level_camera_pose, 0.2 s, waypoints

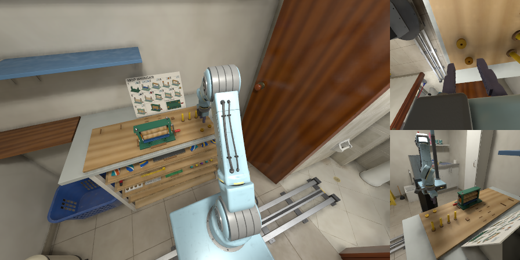R 56 566 639, 0 100 -1, -36 1 93, 38. Base. Camera 1545, 0 72 70, 100 0 0
R514641410500600499464501593038 B500500500

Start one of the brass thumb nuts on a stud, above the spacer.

R514658410500600500464500593038
